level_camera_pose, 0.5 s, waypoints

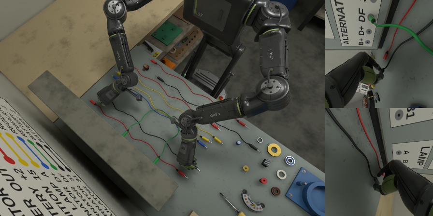R -338 909 424, -51 77 39, -62 -1 -78, 13, tips 14 28 125, 15 67 125, 6 44 69, -10 40 63, -22 40 56. L 90 875 85, 50 77 -41, 63 1 78, 1, tips 14 -35 125, 16 -58 127, 7 -44 65, -10 -42 58, -22 -41 52. Base. Camera 922, -4 93 37, 100 5 0
R416727356449577539438499422013t500500500i500500500m500500500r500500500l500500500 L523719271550577459563501578001t500500500i500500500m500500500r500500500l500500500 B500500500

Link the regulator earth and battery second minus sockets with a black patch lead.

R416721356449577539438498422000t503516496i502485496r500500499l501500500 L523719271550577459563501578000t501492498i501509498
